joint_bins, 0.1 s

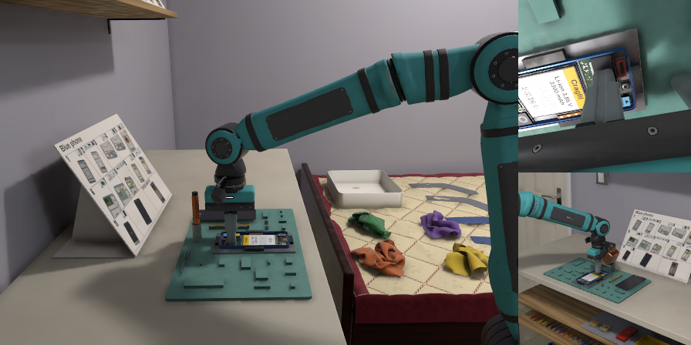R joints 12 6 106 0 67 73, 686 -127 832, 0 0 -100, 100 9 0, 0. Base. Camera 538 821 1274, 8 -95 -29, -100 -8 -1

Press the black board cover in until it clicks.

128 128 128 128 128 128 0 128 128 128
